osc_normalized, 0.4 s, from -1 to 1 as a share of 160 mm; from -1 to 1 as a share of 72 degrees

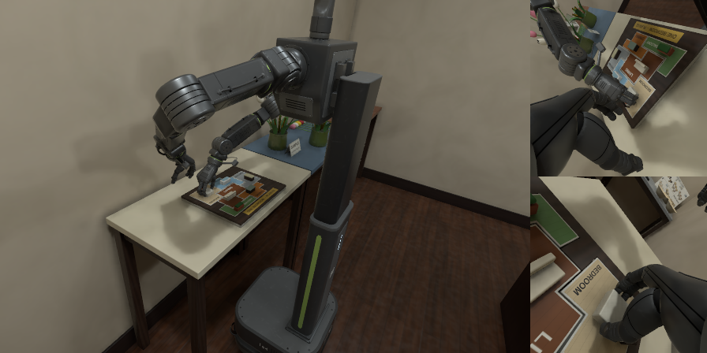R 387 149 40, 12 -5 -99, -3 100 -6, 37, tips 13 15 105, 20 64 105, 5 64 106, -8 36 47, -18 35 43. L 360 312 186, 30 10 -95, -3 99 10, 61, tips 13 -2 105, 20 -76 106, 6 -76 105, -8 -34 55, -18 -33 50. Base. Camera -329 949 712, 43 -77 -48, -85 -52 8

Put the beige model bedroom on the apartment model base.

[0.001, 0.002, 0.010, 0.000, 0.000, 0.000, -0.03, -0.012, -0.133, 0.026, 0.002, 0.074, 0.011, 0.002, 0.075, 0.016, 0.000, 0.000, 0.000, 0.000, 0.000, 0.000, 0.000, 0.000, 0.000, 0.000, 0.000, 0.000, -0.50, 0.000, 0.000, 0.000, 0.000, 0.000, 0.000, 0.000, 0.000, 0.000, 0.000, 0.000, 0.000, 0.000, 0.000, 0.000, 0.000, 0.000, 0.000]
